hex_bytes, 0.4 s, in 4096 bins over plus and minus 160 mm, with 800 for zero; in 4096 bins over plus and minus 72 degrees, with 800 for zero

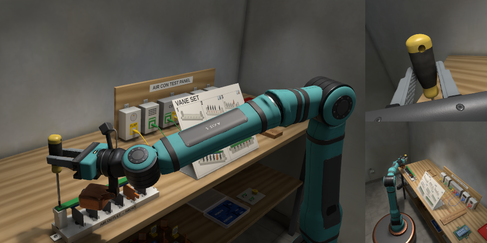R -290 417 786, -97 5 23, 22 -2 97, 33. Base. Camera 649, 2 36 93, 100 -6 0

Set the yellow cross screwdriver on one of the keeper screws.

8937FC7F9800800800C9D800800800
